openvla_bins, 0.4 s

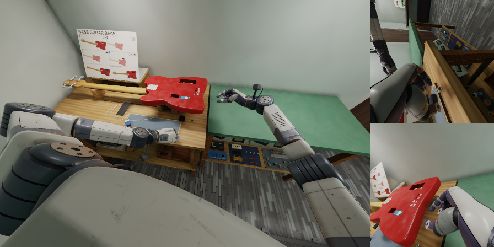R 193 -141 698, -91 19 37, 8 -80 60, 10, tips 15 29 125, 16 65 125, 6 44 74, -10 40 66, -21 39 59. L -77 69 721, 11 -11 99, -99 -13 9, 10, tips 18 -29 107, 18 -65 107, 6 -43 74, -10 -40 66, -22 -39 59. Base. Head 26 53. Camera 1441, 0 -60 -80

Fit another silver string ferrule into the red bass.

128 128 128 128 128 128 27 128 128 128 128 128 128 128 128 128 128 128 128 128 128 128 131 131 143 128 129 130 27 128 128 128 128 128 128 128 128 128 128 128 128 128 128 128 128 128 128 128 128
